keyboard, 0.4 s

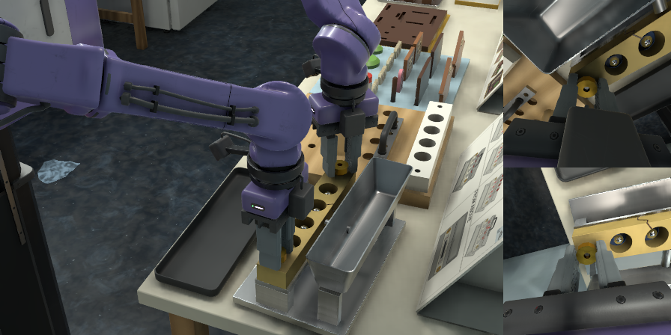R 15 617 698, 0 100 0, 47 0 88, 26. L 121 618 900, 0 100 0, -96 0 -29, 27. Base. Camera 724, -2 57 82, 100 3 0

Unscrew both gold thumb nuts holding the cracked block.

R> z11 L> f1 w1 z10
